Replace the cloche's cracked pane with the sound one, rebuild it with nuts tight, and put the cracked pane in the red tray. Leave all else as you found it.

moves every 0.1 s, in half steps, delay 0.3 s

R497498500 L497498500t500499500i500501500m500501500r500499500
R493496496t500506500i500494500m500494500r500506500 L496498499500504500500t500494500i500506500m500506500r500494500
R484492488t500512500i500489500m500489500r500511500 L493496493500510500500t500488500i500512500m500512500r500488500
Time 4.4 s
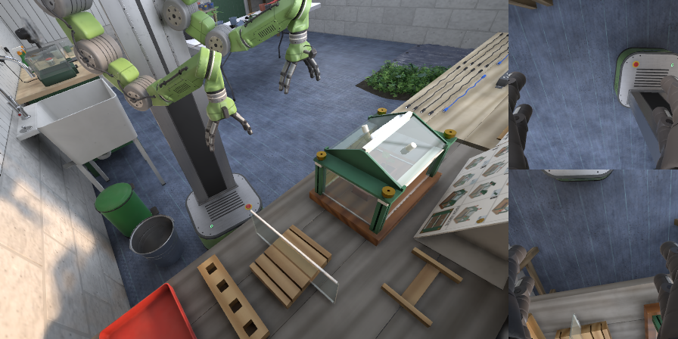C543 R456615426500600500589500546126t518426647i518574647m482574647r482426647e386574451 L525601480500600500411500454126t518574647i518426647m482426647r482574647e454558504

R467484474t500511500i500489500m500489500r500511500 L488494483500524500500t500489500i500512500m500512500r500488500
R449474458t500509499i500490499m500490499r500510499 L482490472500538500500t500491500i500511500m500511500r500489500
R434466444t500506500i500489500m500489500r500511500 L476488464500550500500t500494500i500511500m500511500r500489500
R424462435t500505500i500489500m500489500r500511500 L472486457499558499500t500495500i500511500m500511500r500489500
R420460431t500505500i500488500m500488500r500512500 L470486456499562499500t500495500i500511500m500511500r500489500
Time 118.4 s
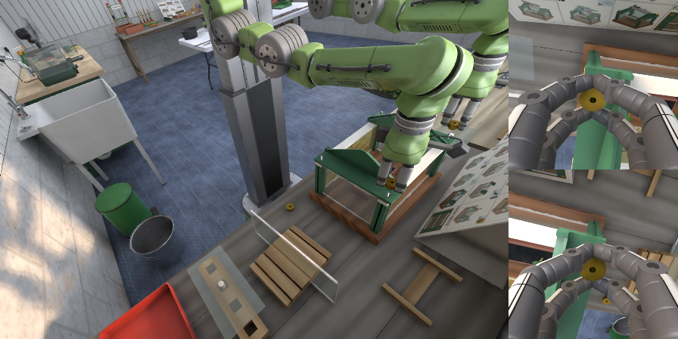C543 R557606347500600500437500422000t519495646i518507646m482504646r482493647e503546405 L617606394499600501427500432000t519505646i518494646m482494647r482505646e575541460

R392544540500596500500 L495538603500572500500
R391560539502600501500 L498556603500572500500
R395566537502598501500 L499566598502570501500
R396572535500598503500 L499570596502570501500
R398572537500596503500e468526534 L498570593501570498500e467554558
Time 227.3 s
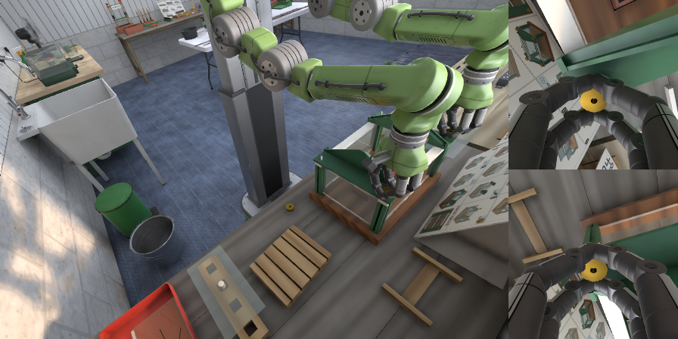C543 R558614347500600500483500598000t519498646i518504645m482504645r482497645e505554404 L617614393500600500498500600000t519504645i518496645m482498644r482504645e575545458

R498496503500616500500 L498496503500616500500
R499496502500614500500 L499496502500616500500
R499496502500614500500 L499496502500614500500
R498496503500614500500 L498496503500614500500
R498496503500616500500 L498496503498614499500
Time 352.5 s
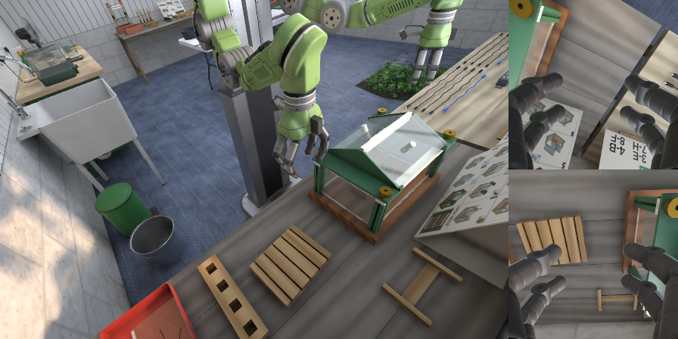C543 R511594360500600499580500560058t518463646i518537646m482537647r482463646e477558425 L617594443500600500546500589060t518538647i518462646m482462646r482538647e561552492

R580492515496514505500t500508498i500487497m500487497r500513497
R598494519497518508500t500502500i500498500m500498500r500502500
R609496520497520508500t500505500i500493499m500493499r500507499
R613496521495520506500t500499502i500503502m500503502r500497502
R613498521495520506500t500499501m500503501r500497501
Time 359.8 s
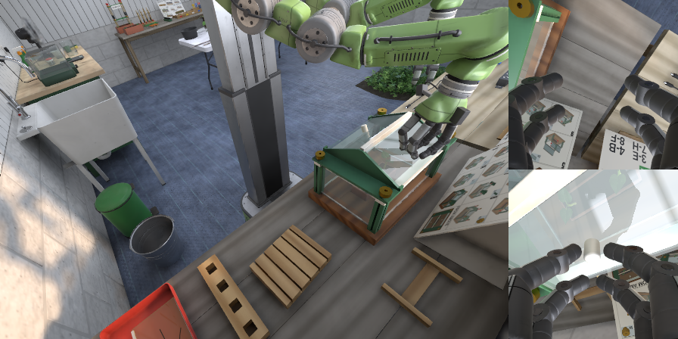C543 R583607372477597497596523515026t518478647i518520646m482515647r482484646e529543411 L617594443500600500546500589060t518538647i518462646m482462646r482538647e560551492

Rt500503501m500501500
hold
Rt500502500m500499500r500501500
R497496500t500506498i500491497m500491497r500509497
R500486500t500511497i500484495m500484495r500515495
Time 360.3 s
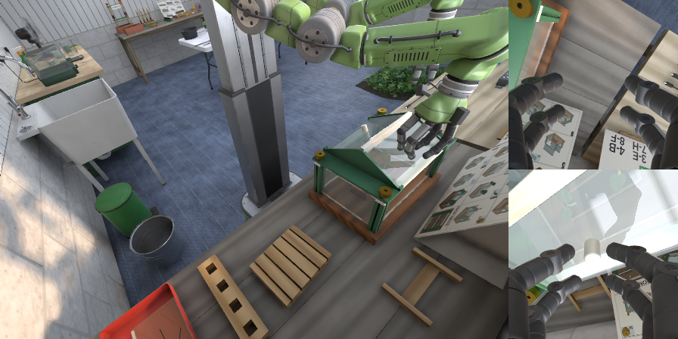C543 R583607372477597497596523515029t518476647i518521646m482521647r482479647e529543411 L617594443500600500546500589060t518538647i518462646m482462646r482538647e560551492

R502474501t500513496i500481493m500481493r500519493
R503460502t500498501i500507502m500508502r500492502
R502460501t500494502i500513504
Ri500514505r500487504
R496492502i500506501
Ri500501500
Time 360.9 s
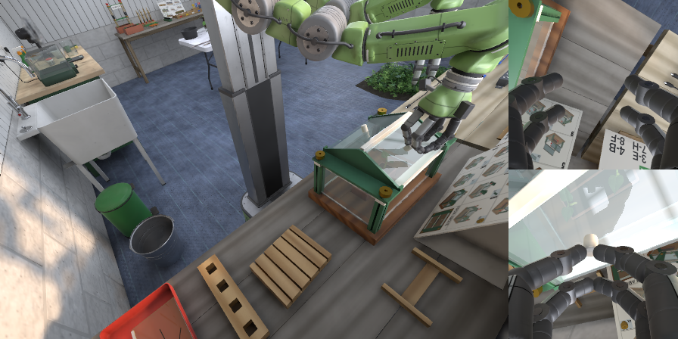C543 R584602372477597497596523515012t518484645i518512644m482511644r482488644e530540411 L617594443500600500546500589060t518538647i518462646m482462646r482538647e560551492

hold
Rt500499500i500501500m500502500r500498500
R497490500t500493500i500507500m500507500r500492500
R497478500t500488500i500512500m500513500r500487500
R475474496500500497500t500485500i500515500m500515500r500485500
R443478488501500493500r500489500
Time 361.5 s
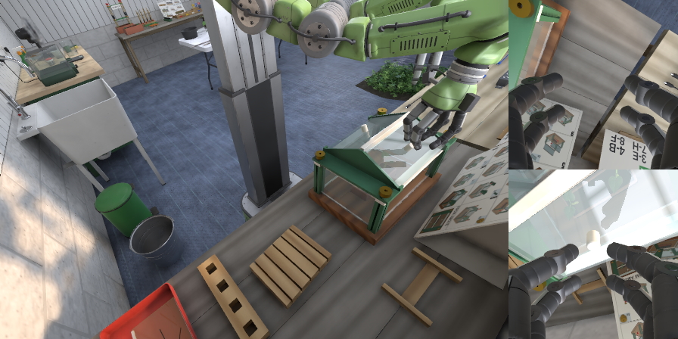C543 R584600372477597497596523515030t518477646i518523647m482523646r482477646e530540411 L617594443500600500546500589060t518538647i518462646m482462646r482538647e560551492

R409484479502500491500
R389486473503500490500
R378488470503500490500
R374488469503500490500
R375486467502500491500
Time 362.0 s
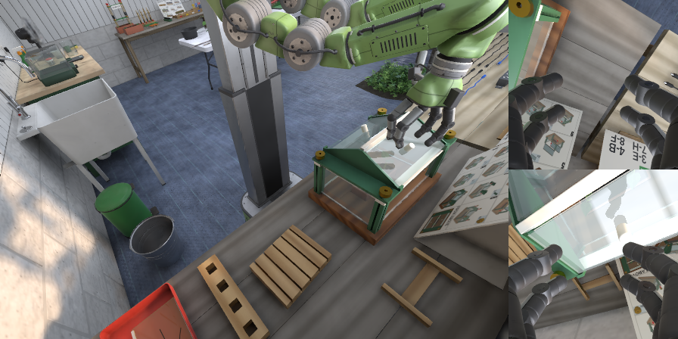C543 R569594368484599497597517515059t518462646i518537647m482537646r482463646e516549412 L617594444499600500546500589060t518538647i518462646m482462646r482538647e560551492

R377488469502500491500
R383488471502500491500
R389488473503500492500
R402490476503500492500
R421492481502500494500
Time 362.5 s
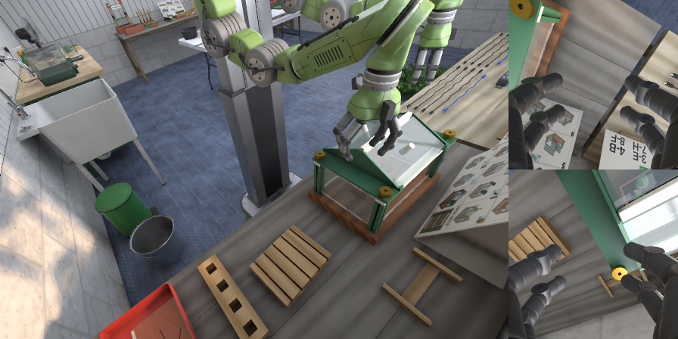C543 R539591360495600498599506516059t518462646i518537647m482537646r482462646e493555415 L617594443500600500546500589060t518538647i518462646m482462646r482538647e560551492

R444496487501502496500
R465496493
R481498498
hold
hold
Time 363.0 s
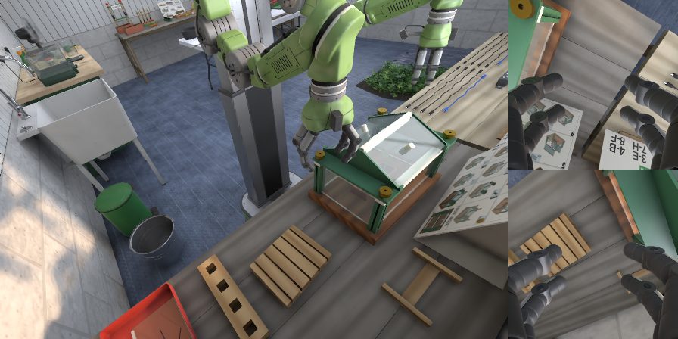C543 R521589355501600500599499515059t518462646i518537647m482537646r482462646e483555417 L617594443500600500546500589060t518538647i518462646m482462646r482538647e561551492

hold
hold
hold
hold
hold
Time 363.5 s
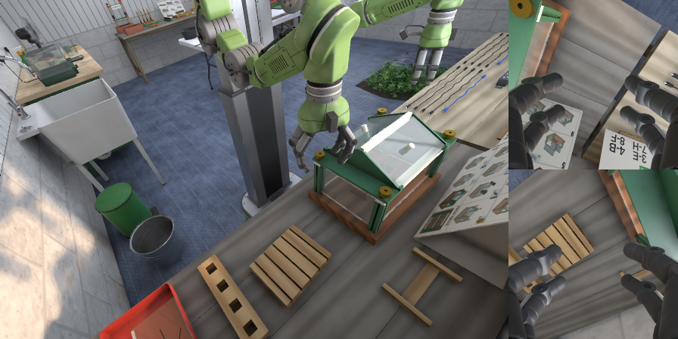C543 R520589355500600500599500515059t518462646i518537647m482537646r482462646e483555417 L617594443500600500546500589060t518538647i518462646m482462646r482538647e560551492

hold
hold
hold
hold
hold
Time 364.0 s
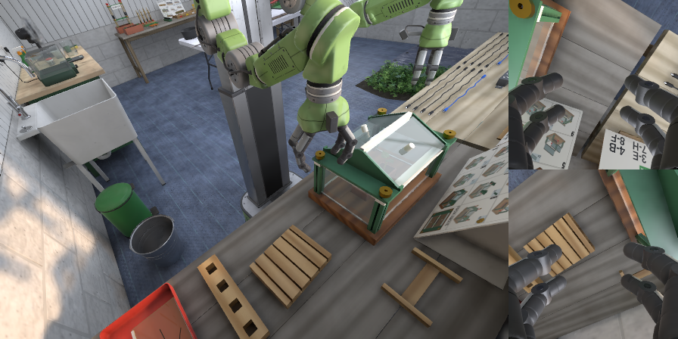C543 R520589355500600500599500515059t518462646i518537647m482537646r482462646e483555417 L617594443500600500546500589060t518538647i518462646m482462646r482538647e560551492

done
